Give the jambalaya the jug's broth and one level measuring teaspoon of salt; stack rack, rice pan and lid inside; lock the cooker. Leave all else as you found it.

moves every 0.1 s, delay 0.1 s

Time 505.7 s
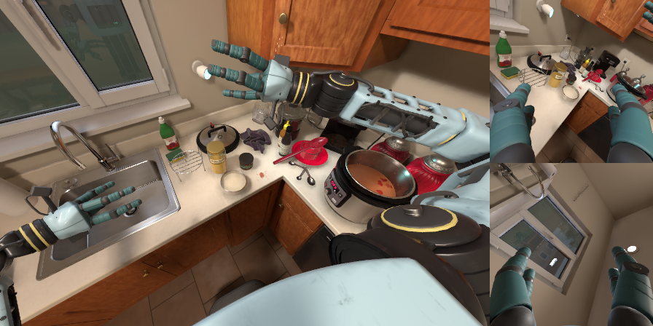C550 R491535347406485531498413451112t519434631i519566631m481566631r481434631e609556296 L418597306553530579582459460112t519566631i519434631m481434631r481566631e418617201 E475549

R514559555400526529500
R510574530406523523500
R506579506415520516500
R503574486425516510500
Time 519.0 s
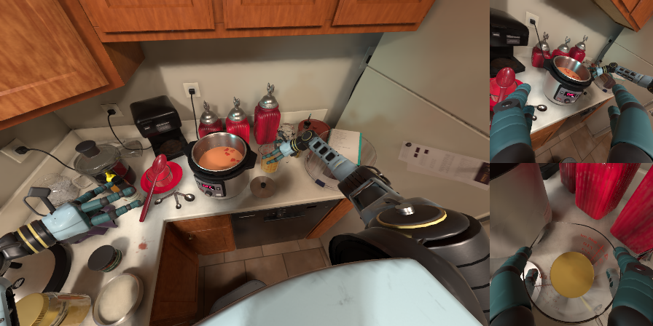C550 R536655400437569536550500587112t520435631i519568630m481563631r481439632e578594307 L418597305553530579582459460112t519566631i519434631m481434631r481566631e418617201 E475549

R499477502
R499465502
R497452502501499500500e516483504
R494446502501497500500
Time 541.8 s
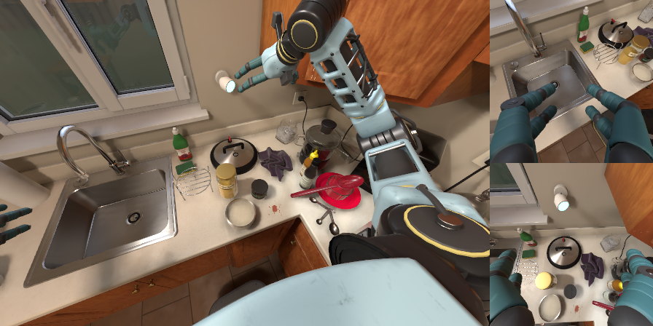C550 R515552372478570568595500531112t518419621i519581622m481581621r481419621e579566322 L373588285510576565599500485044t519530631i519470631m481470631r481530631e392594190 E475549

B499492567
B500493560
B500494550
B499496538
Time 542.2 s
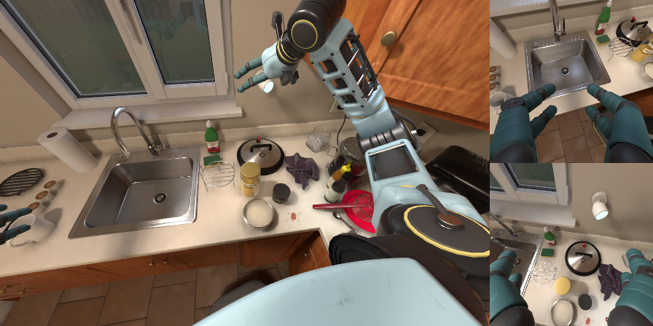C550 R515552372478570568595500531112t518419621i519581622m481581621r481419621e580566321 L373588286510575565599500485044t519530631i519470631m481470631r481530631e391594192 E475549

B499497525
B500499512
hold
hold
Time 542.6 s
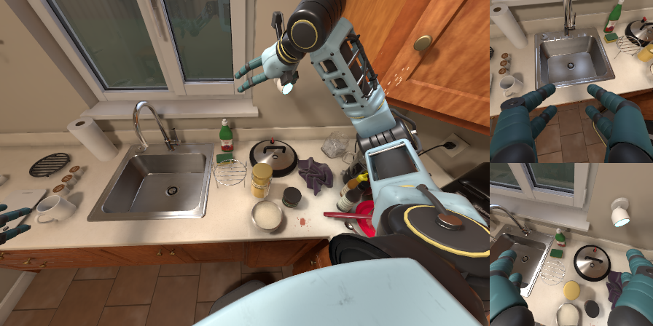C550 R515552372478570568595500531112t518419621i519581622m481581621r481419621e581566320 L373588285510575565599500485044t519530631i519470631m481470631r481530631e390594194 E475549

B500500500
R501501499 L501501499
R501504499e499505500 L501504499e500504500
R501508498e499509500 L501508498e499509501
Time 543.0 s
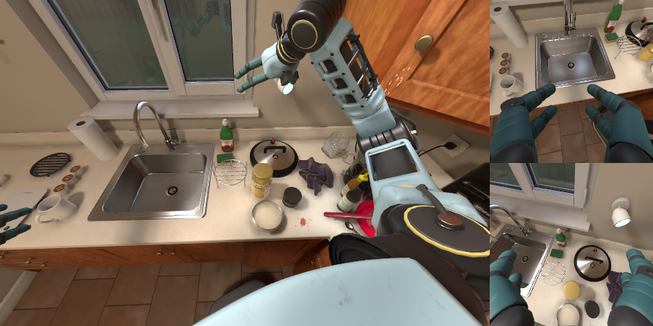C550 R515552372478570568595500531112t518419621i519581622m481581621r481419621e582566319 L373588285510575565599500485044t519530631i519470631m481470631r481530631e391594194 E475549

R501513498e499514501 L501513499e499514501
R501518499e499519501 L501517499e499518501
R501522500e500523500 L501522499e500522500
R501526499e501526499 L501526499e501525499
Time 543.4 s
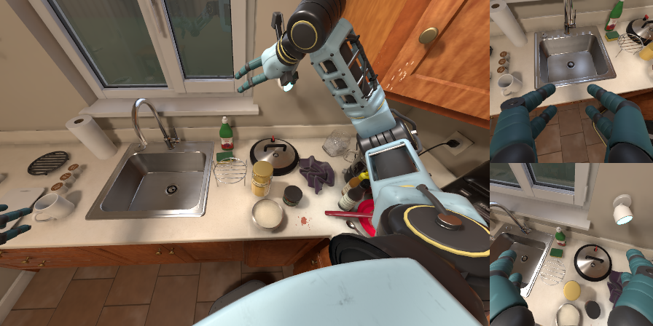C550 R515552372478570568595500531112t518419621i519581622m481581621r481419621e581567320 L373588285510575565599500485044t519530631i519470631m481470631r481530631e390595194 E475549

R502529499e502527499 L501529499e502527499
R502528498e501527499 L501528499e501526499
R501526499e500526500 L501526499e500525500
R501526499e499525500 L501526499e500525500
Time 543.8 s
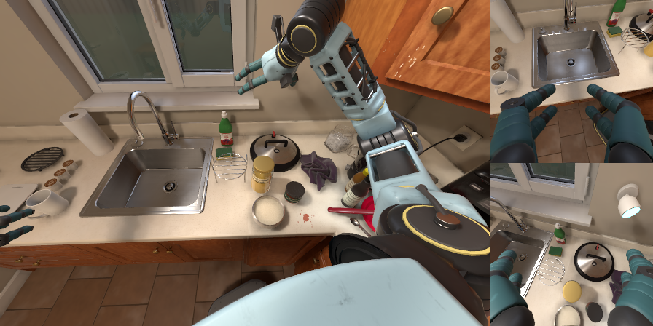C550 R516554372478570568595500531112t518419621i519581622m481581621r481419621e582568319 L373590285510575565599500485044t519530631i519470631m481470631r481530631e391596193 E475549

R501524499e499525501 L501524499e499524501
R501524499e499525501 L501524499e499525501
R501524499e499525501 L501524499e499525501
R501526499e499526500 L501526499e500526500
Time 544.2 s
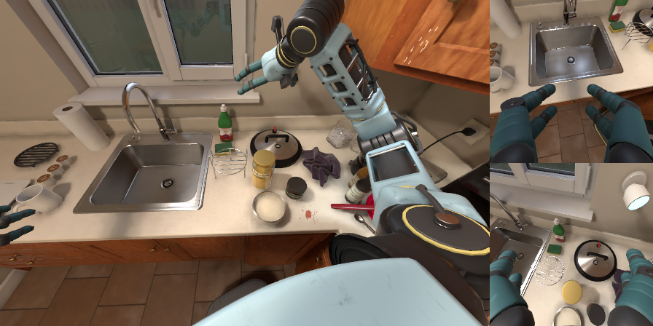C550 R516553372478570568595500531112t518419621i519581622m481581621r481419621e582568319 L373590286510575565599500485044t519530631i519470631m481470631r481530631e391596194 E475549

R501525499e499526500 L501525499e500525500
R501524499e499525500 L501524499e500524500
R501523498e499524500 L501523498e499523500
R501523498e499524501 L501523499e499524501
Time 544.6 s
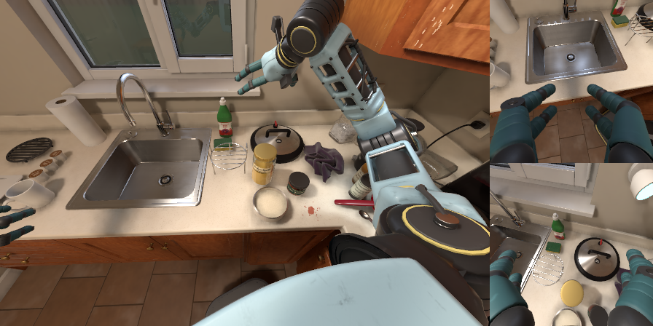C550 R516554372478570568595500531112t518419621i519581622m481581621r481419621e582568319 L373590286510575565599500485044t519530631i519470631m481470631r481530631e391596193 E475549

R501525499e500525500 L501524499e499525501
R501525499e499525500 L501524499e499525501
R501526499e500526500 L501526499e500526500
R501525499e499526500 L501525499e500525500
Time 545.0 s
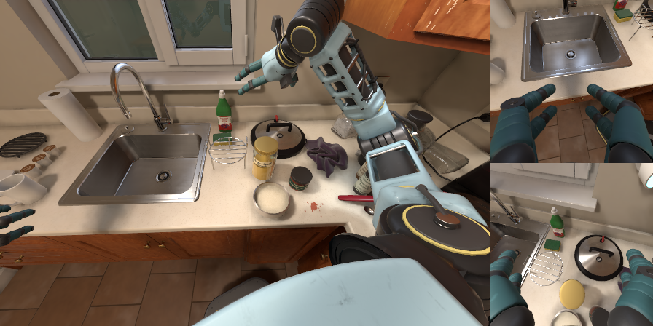C550 R516554372478570568595500531112t518419621i519581622m481581621r481419621e582568319 L373590286510575565599500485044t519530631i519470631m481470631r481530631e391596194 E475549

R501524499e499525500 L501524499e500524500
R501523499e499524500 L501523499e499523500
R501524499e500524500 L501524499e500524500
R501524499e500524500 L501524499e499524500
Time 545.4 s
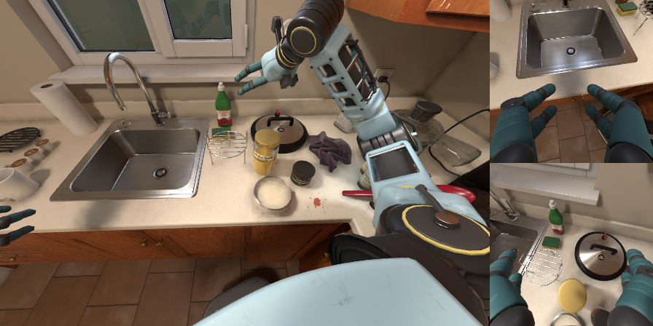C550 R516554372478570568595500531112t518419621i519581622m481581621r481419621e582568319 L373590286510575565599500485044t519530631i519470631m481470631r481530631e391596193 E475549

R501525499e499525500 L501524499e499525501
R501525499e499526501 L500524499e499525501
R501524499e498526501 L500524499e499525501
R501525499e499526501 L501525499e500525500
